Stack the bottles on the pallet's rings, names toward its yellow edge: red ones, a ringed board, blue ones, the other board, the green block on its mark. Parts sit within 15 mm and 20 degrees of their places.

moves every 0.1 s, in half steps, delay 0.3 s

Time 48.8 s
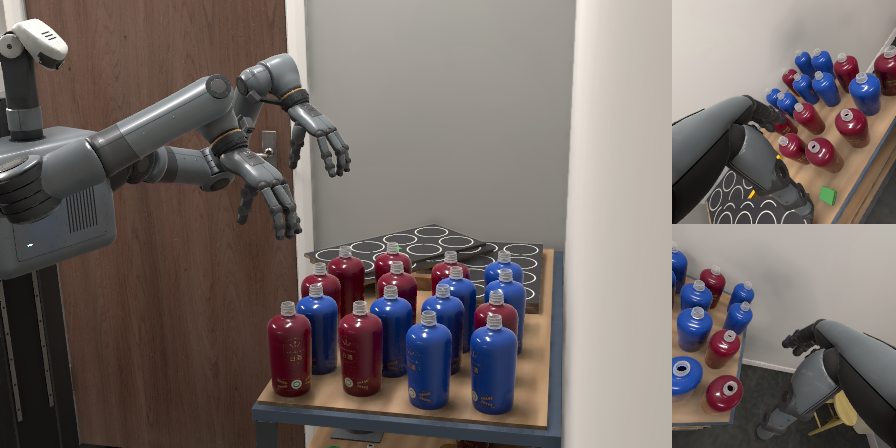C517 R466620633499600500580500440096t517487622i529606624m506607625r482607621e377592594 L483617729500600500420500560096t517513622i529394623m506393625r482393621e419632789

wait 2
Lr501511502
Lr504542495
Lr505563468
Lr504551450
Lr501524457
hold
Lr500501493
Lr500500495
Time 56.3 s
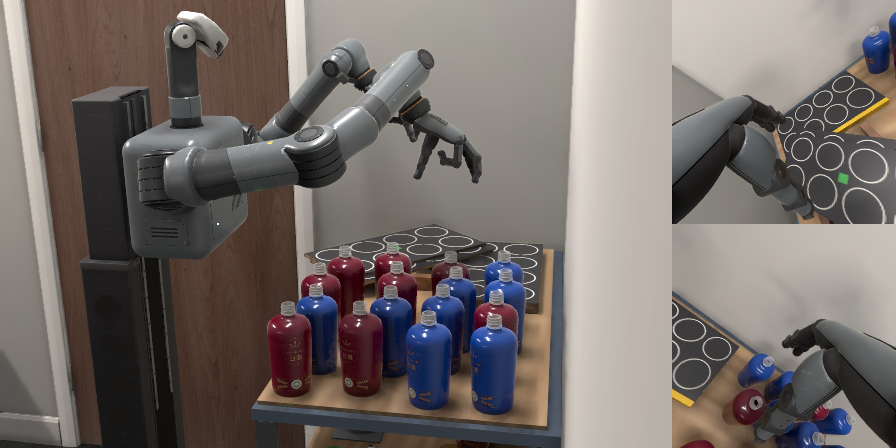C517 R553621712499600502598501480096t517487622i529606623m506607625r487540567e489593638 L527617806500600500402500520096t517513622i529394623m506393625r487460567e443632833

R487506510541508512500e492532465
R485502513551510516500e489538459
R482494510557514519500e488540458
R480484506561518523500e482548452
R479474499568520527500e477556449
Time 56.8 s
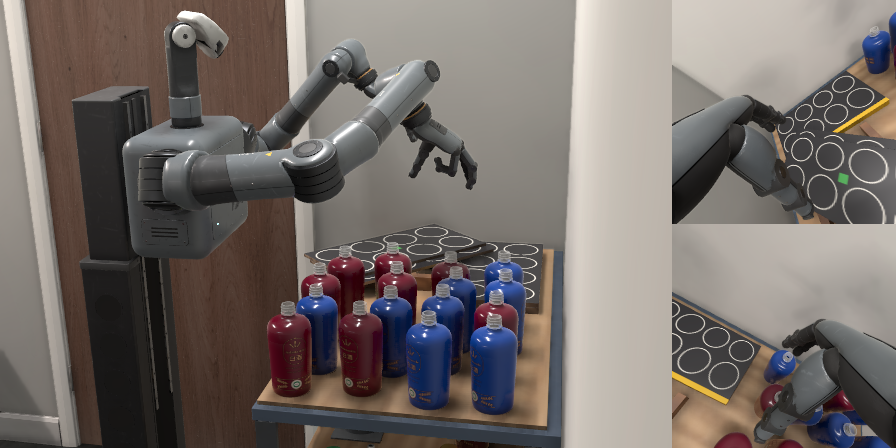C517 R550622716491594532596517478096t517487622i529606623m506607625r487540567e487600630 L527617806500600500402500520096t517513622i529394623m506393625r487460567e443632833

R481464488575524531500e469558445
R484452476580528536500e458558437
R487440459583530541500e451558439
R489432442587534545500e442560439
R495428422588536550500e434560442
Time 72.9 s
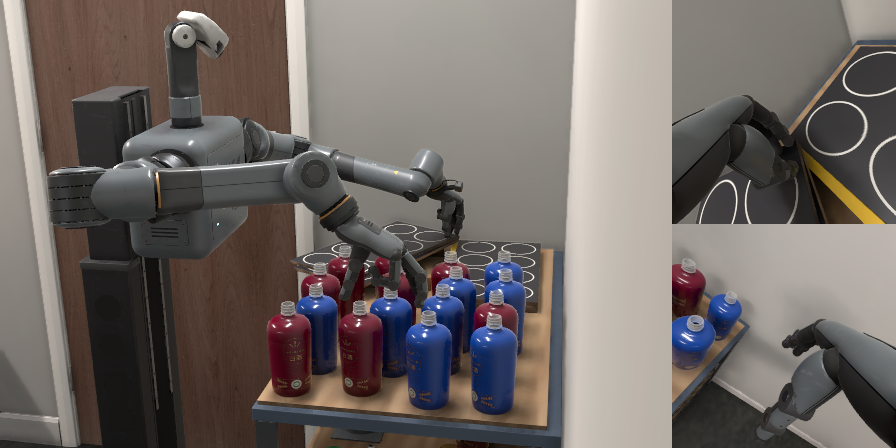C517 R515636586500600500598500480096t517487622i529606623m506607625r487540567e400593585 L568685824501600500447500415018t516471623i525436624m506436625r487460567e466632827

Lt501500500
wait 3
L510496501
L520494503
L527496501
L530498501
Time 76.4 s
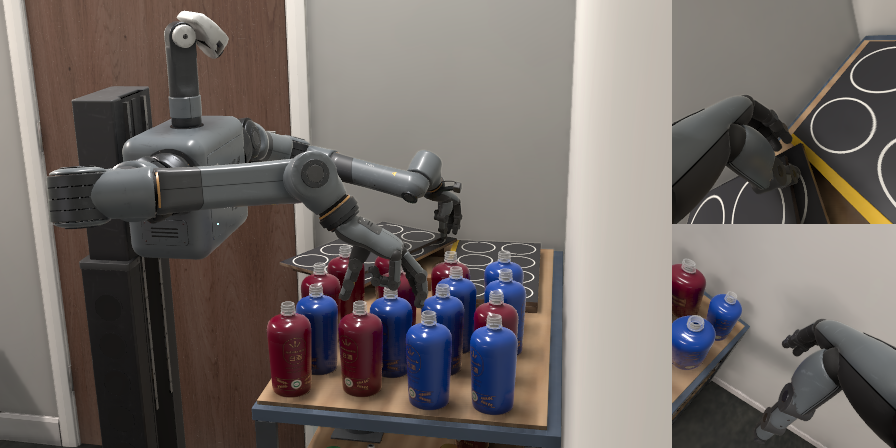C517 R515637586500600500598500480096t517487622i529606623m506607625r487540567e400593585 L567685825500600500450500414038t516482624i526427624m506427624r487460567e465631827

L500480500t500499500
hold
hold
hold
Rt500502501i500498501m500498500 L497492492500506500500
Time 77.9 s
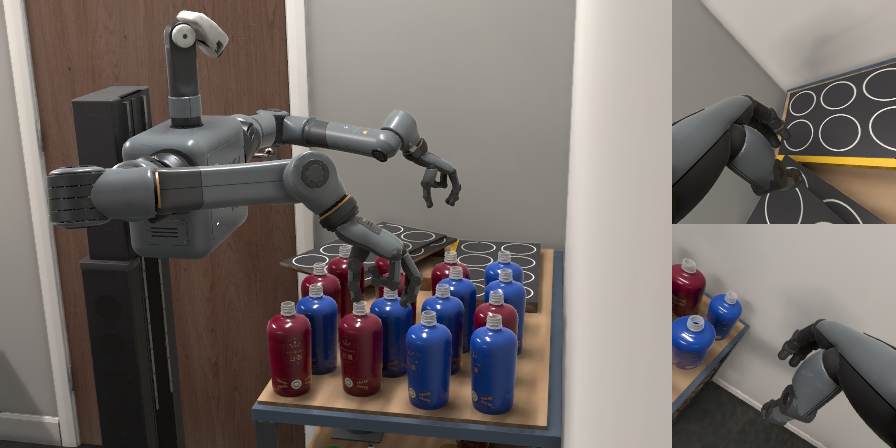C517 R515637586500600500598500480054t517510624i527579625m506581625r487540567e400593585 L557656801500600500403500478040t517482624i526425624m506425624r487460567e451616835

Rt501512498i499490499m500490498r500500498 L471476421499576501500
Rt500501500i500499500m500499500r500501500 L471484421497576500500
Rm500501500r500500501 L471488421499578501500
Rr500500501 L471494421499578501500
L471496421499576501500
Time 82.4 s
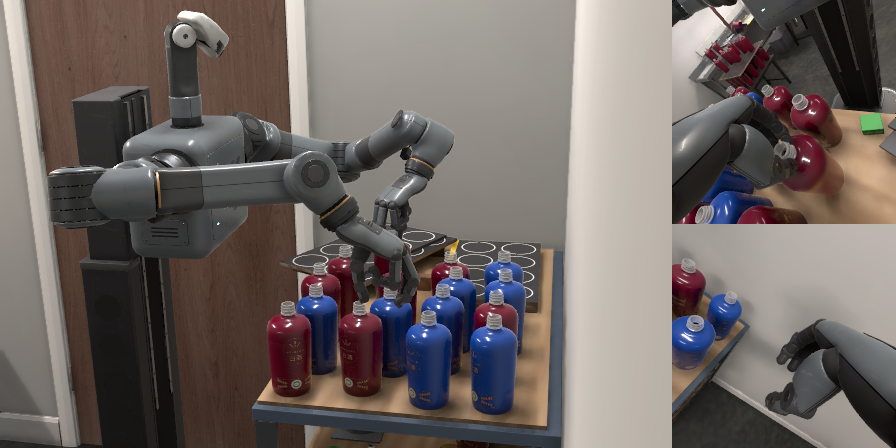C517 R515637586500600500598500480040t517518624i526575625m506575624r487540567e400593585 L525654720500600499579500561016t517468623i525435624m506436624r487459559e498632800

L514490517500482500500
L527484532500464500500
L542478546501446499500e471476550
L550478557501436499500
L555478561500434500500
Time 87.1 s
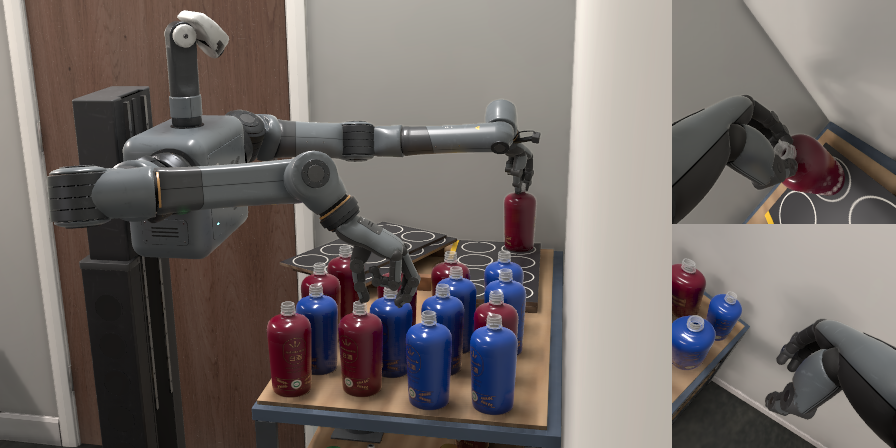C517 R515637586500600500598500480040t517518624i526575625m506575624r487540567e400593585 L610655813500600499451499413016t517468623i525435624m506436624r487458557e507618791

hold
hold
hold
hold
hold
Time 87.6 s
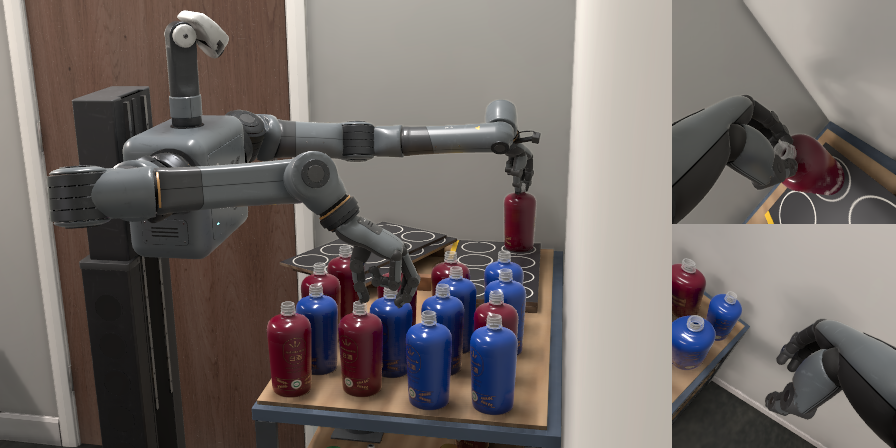C517 R515637586500600500598500480040t517518624i526575625m506575624r487540567e400593585 L610655813500600499451499413016t517468623i525435624m506436624r487458557e507618791

L499498501t503484495i499510497m500508497
Lt501495499i500503499m500502499
L497496500t500501500i500499500m500499500
L499492499i500498500m500498500
L500478500t500501500i500498500m500498500
L499458499t500502500i500498500m500498500
L496426493500506500500t500507500i501494500m500494500r500501502
L491404480501514501500t500510500i501492500m500492500r500501505
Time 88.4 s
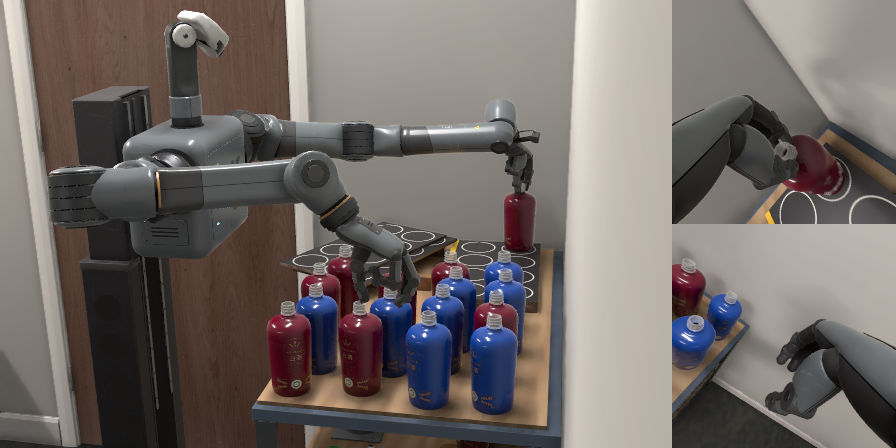C517 R515637586500600500598500480040t517518624i526575625m506575624r487540567e400593585 L610653813500600499451499413020t517471623i525433624m506434624r487458557e507617791

L480404458501532501500i500495500r500502506
L466418431499552501500r500501506
L456446416499566501500r500500505e459504566
L450472402499576501500r500500503e456508563
L449492398499580501500
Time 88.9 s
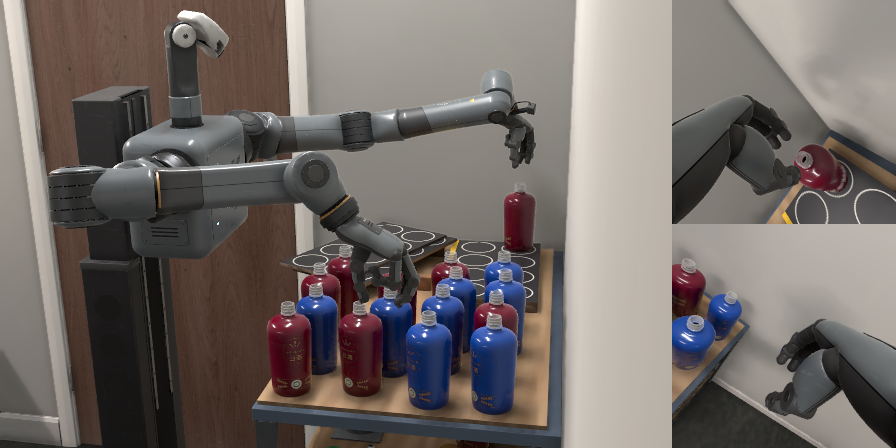C517 R515637586500600500598500480040t517518624i526575625m506575624r487540567e400593585 L607632806500600500436500424038t517480623i526425624m506426624r487460562e503612799

L450502396499582501500r500500501
L450506393499582501500
L449508395499582501500
L449508395497582503500m500499500
L450510396497580503500
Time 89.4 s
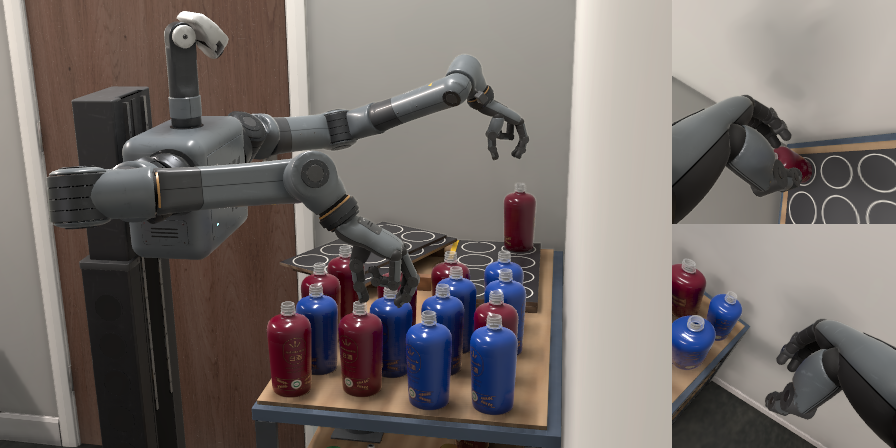C517 R515636586500600500598500480040t517518624i526575625m506575624r487540567e400593585 L593625779500600501401500486039t517481623i526425624m506426624r487460566e493615812

L450514396499580501500
L450516396499582501500
L450520396497582503500
L450526396497580503500
L450534396499580501500
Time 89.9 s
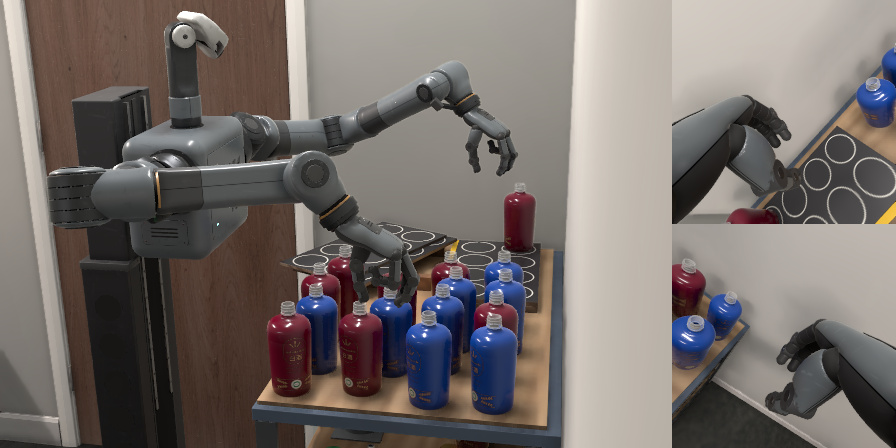C517 R515637586500600500598500480040t517518624i526575625m506575624r487540567e400593585 L579628751500600501419499559039t517481623i526425624m506425624r487460567e494619810

L449544395499582501500
L452552397499580501500
L453558402499576501500
L456558413499566501500
L465552430499556501500
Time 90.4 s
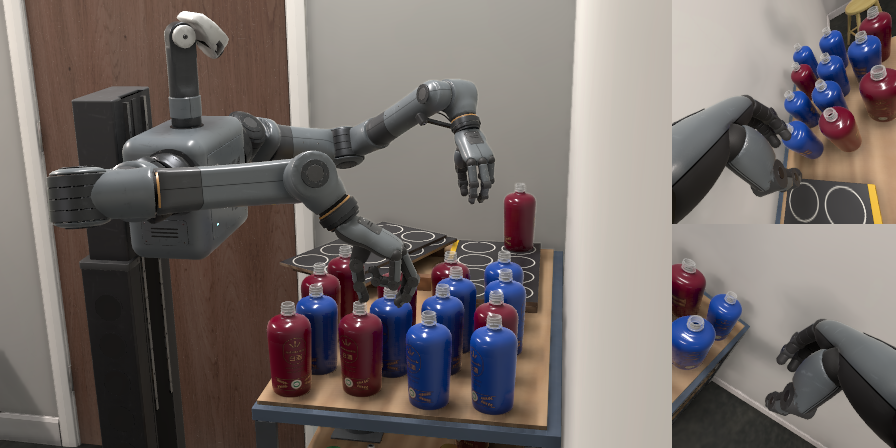C517 R515636586500600500598500480040t517518624i526575625m506575624r487540567e400593585 L565637723500600501484499599039t517481623i526425624m506425624r487460567e502626796

L477538452499538501500e514504460
L485524472500522500500
L493512490500510500500
L497504497
hold
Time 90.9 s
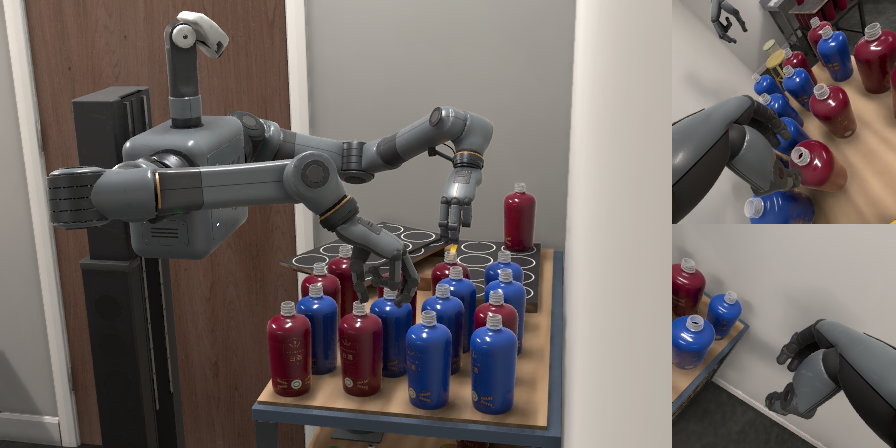C517 R515637586500600500598500480040t517518624i526575625m506575624r487540567e400593585 L555650703499600500535500594039t517481623i526425624m506425624r487460567e507629783

hold
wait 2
L500500503
hold
hold
L500500500
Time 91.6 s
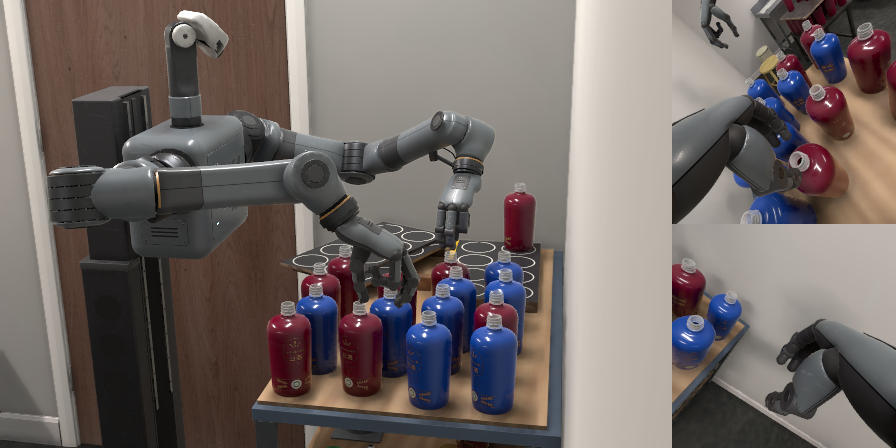C517 R515637586500600500598500480040t517518624i526575625m506575624r487540567e400593585 L555651702499600500538500593039t517481623i526425624m506425624r487460567e507629783

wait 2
L500510500
L500520500t500498500i500502500m500502500
L500532500t500496500i500504500m500504500
L500536500m500504500
L500532500499500499500t500496500i500504500m500504500
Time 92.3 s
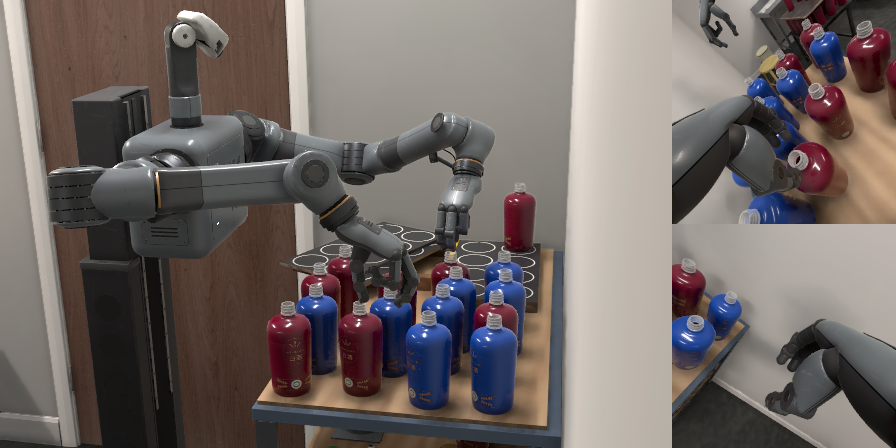C517 R515637586500600500598500480040t517518624i526575625m506575624r487540567e400593585 L555653703499600500538500593039t517481623i526426624m506425624r487460567e506630783

L500524500t500501500i500499500m500499500
L500512500t500494500i500502500m500502500r500500499
L500504500t500500501i500501500r500501500
Lt500496500i500502500r500500499
Lt501489497i500506499m500506498r500500497
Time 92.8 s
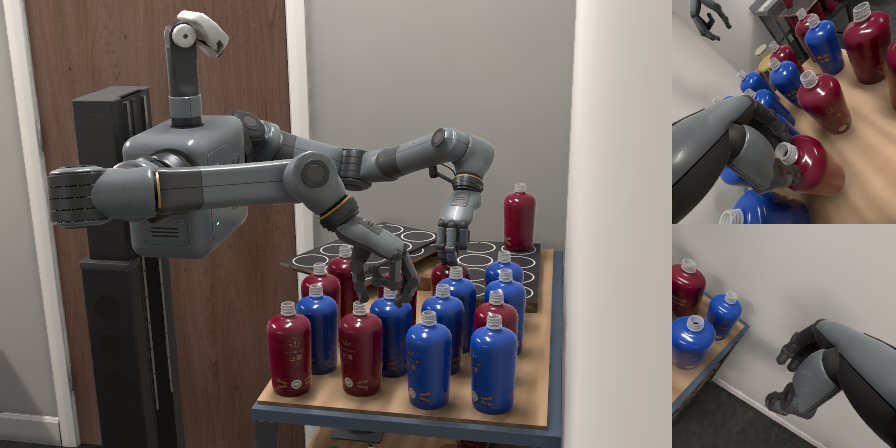C517 R515637586500600500598500480040t517518624i526575625m506575624r487540567e400593585 L555661703500600500538501593031t517477623i526429624m506429624r487460567e505633783

Lt500495500i500503501m500504501r500500501
Lt500503501i500503501m500503501r500500501
Li500498500m500503501r500500502
Lt500503500m500505500
Lm500505500
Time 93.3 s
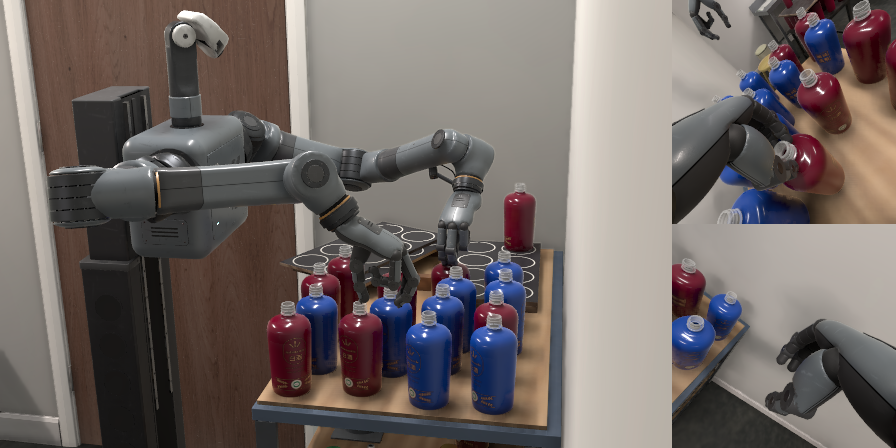C517 R515637586500600500598500480040t517518624i526575625m506575624r487540567e400593585 L555661703500600499538501593021t517472623i525433625m506434625r487460566e505633783

Lt500491498i500506499m500503498r500500499
Lt501480495i499511498m500506497r500500497
Lt502480494i499511497m500506496
Lt502485496i499507498m500506497r500500497
L500492500t502484495i499509498m500508497r500500497
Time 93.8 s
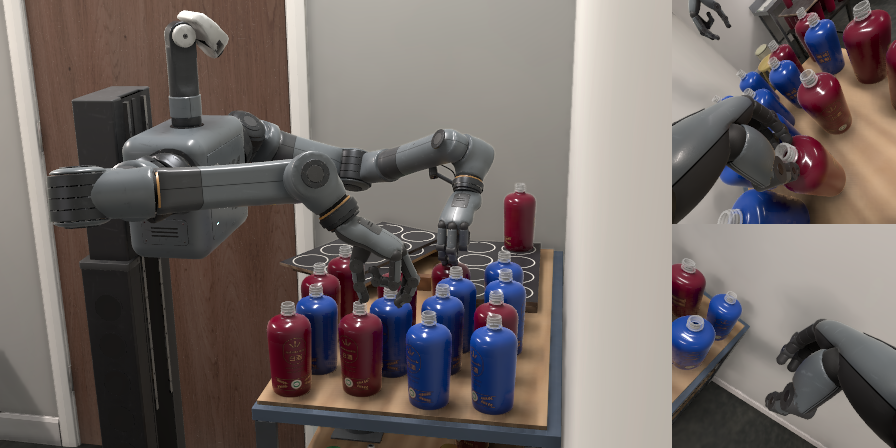C517 R515637586500600500598500480040t517518624i526575625m506575624r487540567e400593585 L555661703500600500538500593018t517471623i525435624m506438624r487460566e505633783

L500478500m500507497r500500497
L500464500t502482494i499510497m500508496r500500497
L499460499t503479493i499512496m500510496r500500497
L499466499t503477492i499513496m500511495
Lt503476491i499514496r500499498
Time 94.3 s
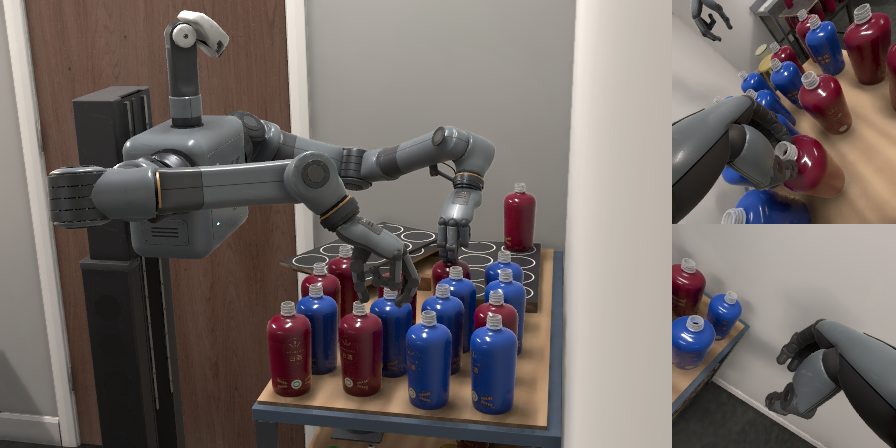C517 R515637586500600500598500480040t517518624i526575625m506575624r487540567e400593585 L555657703500600500538501593016t517470623i525435625m506438624r487460561e506632783

Lt503475491m500511495r500499498
hold
hold
L500492508500492500500t504475491i499515495r500499499
L502488518500480500500
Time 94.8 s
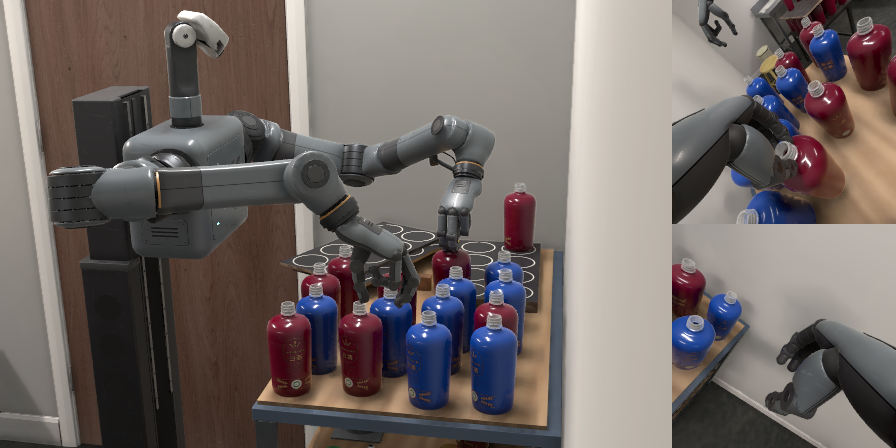C517 R515637586500600500598500480040t517518624i526575625m506575624r487540567e400593585 L555653702500600500538501593016t516470623i525435625m506439624r487459557e506630783

L506482534500464500500
L512476548500450500500
L518472556501438499500
L524474559501434499500
L528474558500434500500
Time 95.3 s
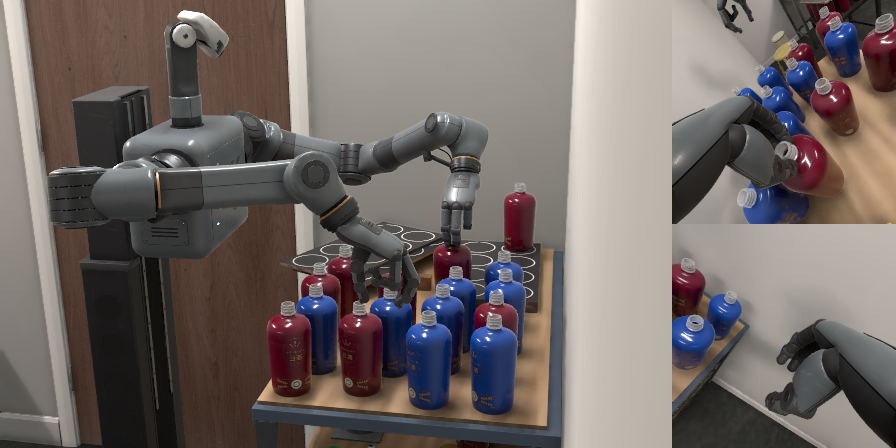C517 R515637586500600500598500480040t517518624i526575625m506575624r487540567e400593585 L557650709500600500512500599016t517469623i525435625m506439624r487458556e503631791

L531476558500434500500
L533478557501434499500
L533480557503432500500
L533482557500432500500
L535486559500434500500
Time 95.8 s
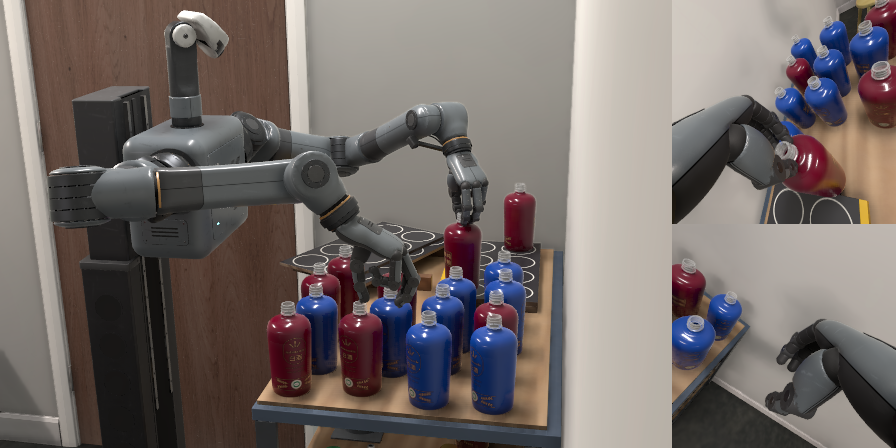C517 R515637586500600500598500480040t517518624i526575625m506575624r487540567e400593585 L565644726500600501451499587016t517469623i525435625m506439624r487458556e495629805

L538490559500434500500
L538494559501434499500
L538498559503432500500e503486503
L538498559501432501500
L538500559501434499500
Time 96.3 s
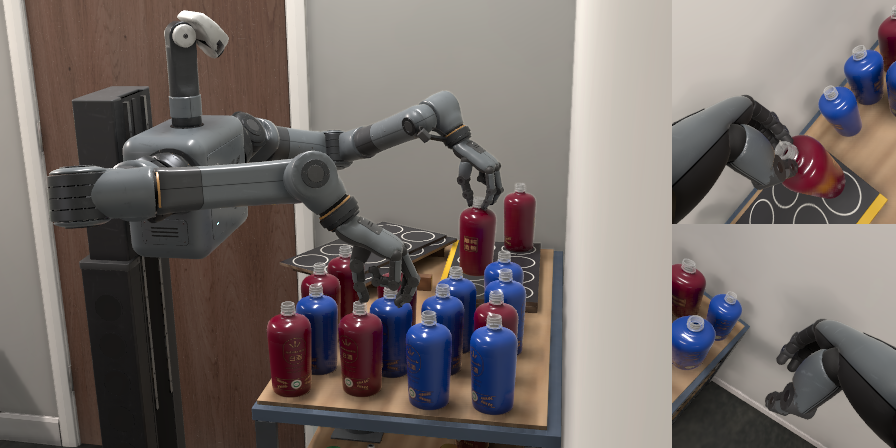C517 R515637586500600500598500480040t517518624i526575625m506575624r487540567e400593585 L576641742499600500408499540016t517469623i525435625m506439624r487458556e492627810

L536502557501434499500
L536504557500434500500
L538504559501432499500
L538506559503432500500
L536506560501434499500
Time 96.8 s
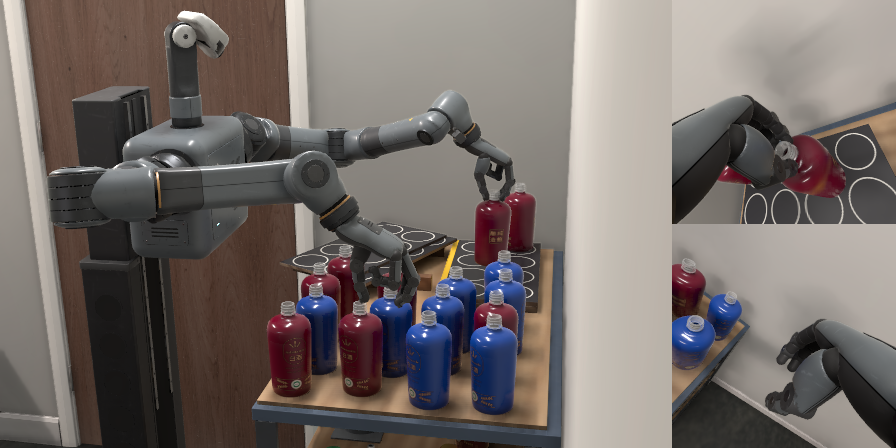C517 R515637586500600500598500480040t517518624i526575625m506575624r487540567e400593585 L586642758499600500403499476016t517469623i525435625m506439624r487458556e495625806

L536508560501434499500
L535508559500432500500
L536508557500432500500e536476443
L536512557501436499500i499516494m500510496r500499500
L530514552501444499500
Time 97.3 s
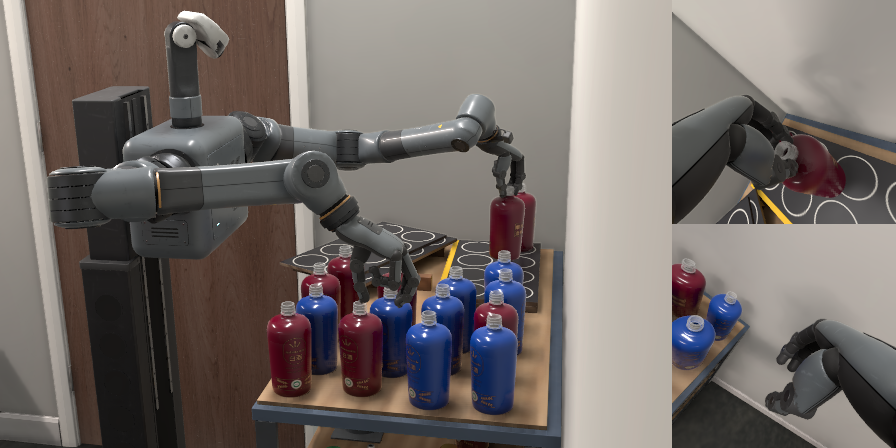C517 R515637586500600500598500480040t517518624i526575625m506575624r487540567e400593585 L597645775499600499437498422016t517469623i525435625m506439624r487458556e503624795

L523518539501454501500
L513520524503472500500
L504522507501490499500
L499520501
L497514500500500500500
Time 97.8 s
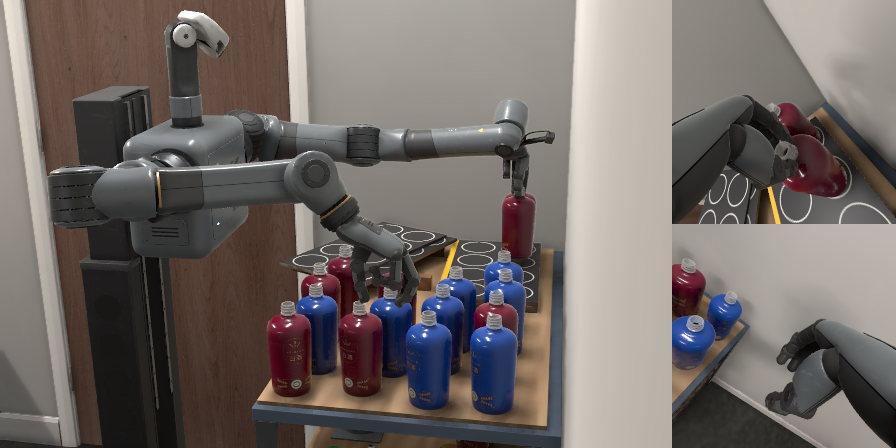C517 R515637586500600500598500480040t517518624i526575625m506575624r487540567e400593585 L605651787499600499480499402016t517470623i525435624m506439624r486457556e511618778

hold
L500500497
hold
hold
hold
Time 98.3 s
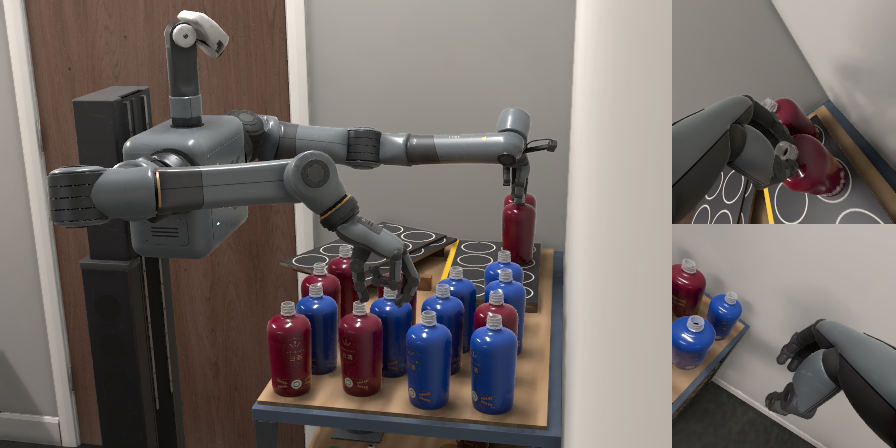C517 R515637586500600500598500480040t517518624i526575625m506575624r487540567e400593585 L605655787499600499481499402016t517470623i525435624m506439624r486457556e511619778

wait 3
L500500500
L499502501
L499504501
L499506501
L500498500
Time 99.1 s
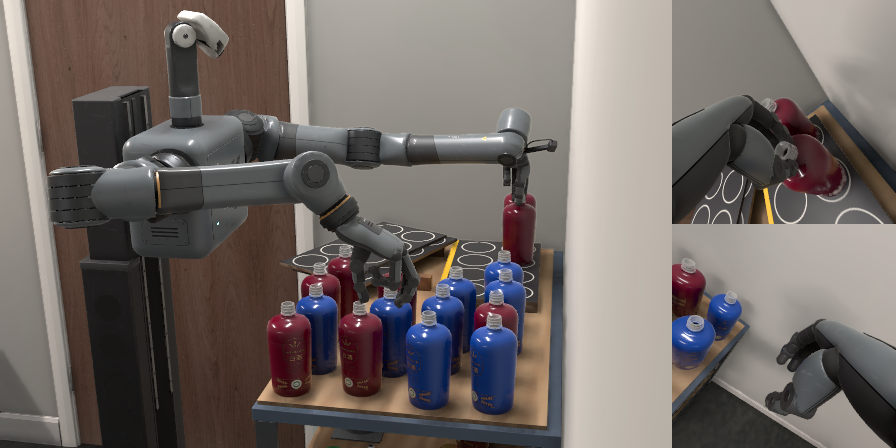C517 R515637586500600500598500480040t517518624i526575625m506575624r487540567e400593585 L605655787499600499480499402016t517470623i525436624m506439624r486457556e511619778

hold
hold
hold
hold
hold
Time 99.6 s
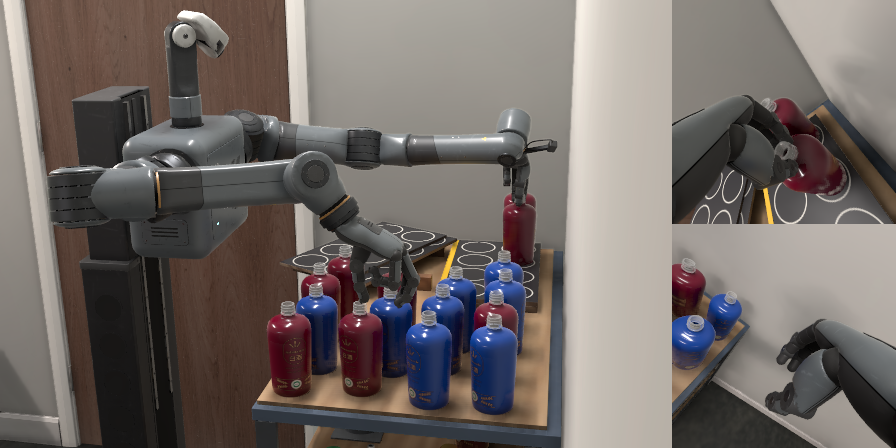C517 R515637586500600500598500480040t517518624i526575625m506575624r487540567e400593585 L605655787499600499480499402016t517470623i525436624m506439624r486457556e511619778

Lt504481494i499512496m500507497
Lt501493498i500504499m500502499
L499496501t500501500i500499500m500499500
L499492501i500499500m500499500
L500480500t500501500i500498500m500498500
L499460499t500501500i500498500m500498500
L494432494500506500500t500505500i501495500m500492500r500501502
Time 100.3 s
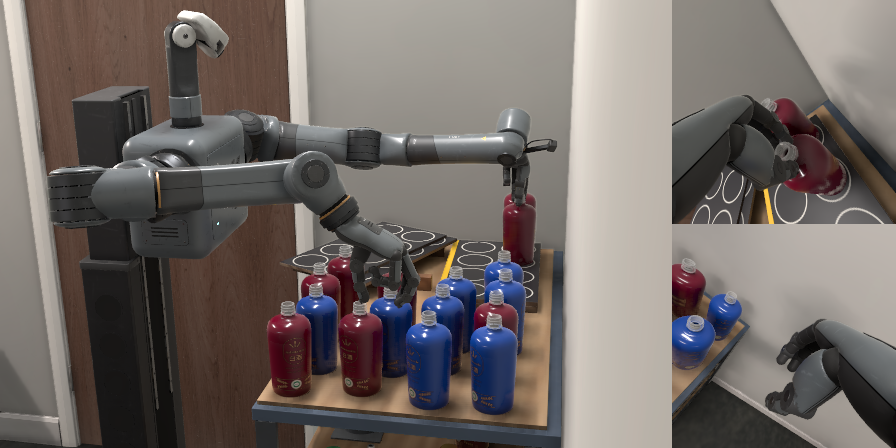C517 R515637586500600500598500480040t517518624i526575625m506575624r487540567e400593585 L605654787499600499480499402020t517472623i525434625m506438624r486457556e511619778

L484412488500514500500t500510500i501491500m500488500r500501505
L468410472500534500500t500508500i501493500m500490500r500501505
L451422458499552501500i500497500m500495500r500501505
L437444450499564501500r500501505
L430464443500572503500r500501504
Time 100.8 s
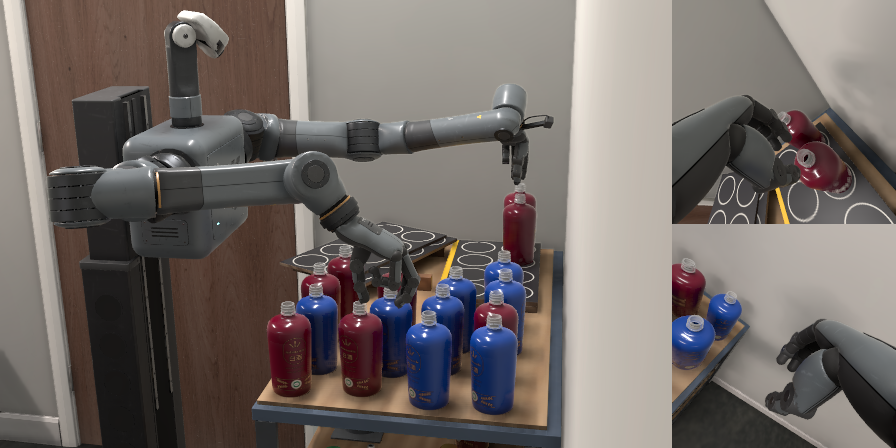C517 R515637586500600500598500480040t517518624i526575625m506575624r487540567e400593585 L601635784500600500467500406038t517480623i526425625m506426624r487458561e509615785

L430482440500576503500r500501503
L430492437499578501500
L430500437499578501500
L428502439499576501500
L428502439497576503500
